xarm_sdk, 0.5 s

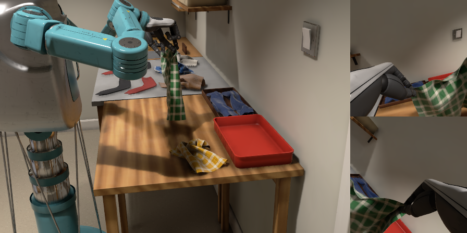R 490 -88 335, 43 6 -90, 89 10 44, 0, tips 16 39 125, 16 52 126, 6 45 63. L 480 124 274, 29 -52 -80, -95 -12 -27, 0, tips 16 -40 125, 17 -51 126, 6 -45 63. Base. Camera 228 -1392 603, 18 91 -37, 98 -20 -3
right.set_servo_cartesian([490.2, -87.7, 335.4, 154.0, -0.6, 96.9])
right.set_gripper_position(0)
right.move_thumb(15.7, 39.4, 125.3)
right.move_index(16.5, 51.9, 125.7)
right.move_middle(6.1, 44.8, 62.7)
left.set_servo_cartesian([479.7, 123.9, 273.9, -161.3, -32.3, -92.9])
left.set_gripper_position(0)
left.move_thumb(15.6, -39.7, 125.4)
left.move_index(16.5, -51.5, 125.6)
left.move_middle(6.1, -45.0, 63.1)
base.move(0.0, 0.0, 0.0)

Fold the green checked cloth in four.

right.set_servo_cartesian([488.0, -87.8, 310.1, 156.9, -0.1, 91.8])
right.set_gripper_position(4)
right.move_thumb(16.2, 54.1, 120.3)
right.move_index(18.5, 38.8, 121.2)
right.move_middle(6.1, 44.8, 63.0)
left.set_servo_cartesian([485.5, 131.7, 289.8, -159.1, -20.3, -91.2])
left.move_thumb(15.7, -54.3, 120.5)
left.move_index(18.7, -37.9, 120.4)
base.move(0.1, 0.3, 0.0)
